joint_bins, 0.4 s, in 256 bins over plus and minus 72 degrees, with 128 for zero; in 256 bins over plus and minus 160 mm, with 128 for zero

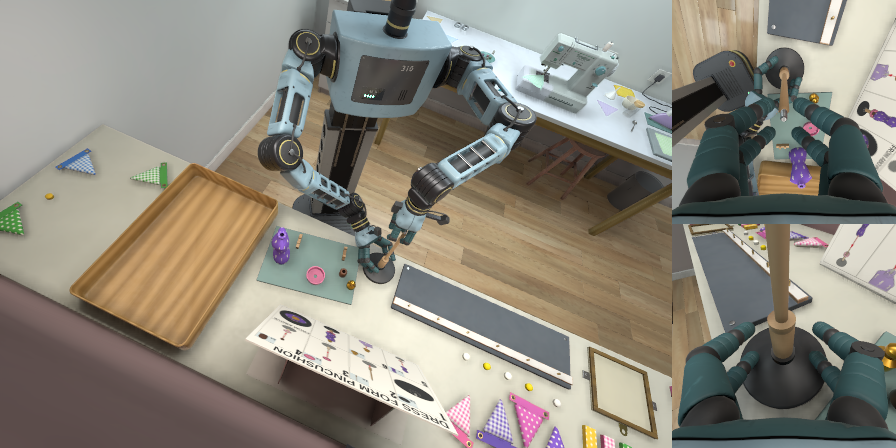R joints 64 22 -123 90 -29 -50 -149, 511 8 42, 79 44 -43, 48 -87 -1, 59, tips 19 -38 131, 19 37 131, -19 37 131, -19 -38 131. L joints 95 9 -97 73 -83 86 41, 506 -6 247, 0 0 -100, 92 -38 -1, 18, tips 19 17 131, 19 -17 131, -19 -18 131, -19 17 131. Torso joints 779. Base. Camera 865 -350 937, -49 21 -85, 14 98 16

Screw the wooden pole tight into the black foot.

128 128 128 128 128 128 128 134 128 128 128 128 128 128 128 128 129 128 128 128 130 125 125 120 131 127 208 40 128 128 128 128 128 128 128 128 128 128 128 128 128 128 128 128
